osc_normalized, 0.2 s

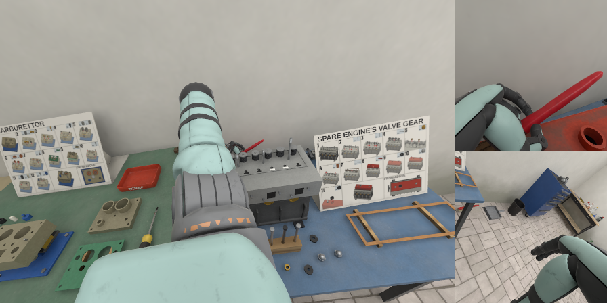R 456 -326 1073, 0 0 -100, 98 21 0, 81, tips 13 -10 103, 18 89 104, 3 90 105. L 208 714 803, 72 -18 -67, -18 -98 7, 4, tips 16 -27 90, 16 -49 90, 5 -38 52. Base. Head 80 39. Camera 81 85 1364, 5 77 -64, 97 -18 -14

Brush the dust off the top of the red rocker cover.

[0.000, 0.000, 0.000, 0.000, 0.000, 0.000, -1.00, 0.000, 0.000, 0.000, 0.000, 0.000, 0.000, 0.000, 0.000, 0.000, 0.174, -0.047, 0.006, 0.000, -0.018, -0.045, 1.00, 0.000, 0.000, 0.000, 0.000, 0.000, 0.000, 0.000, 0.000, 0.000, 0.000, 0.000, 0.000, 0.000, 0.000]
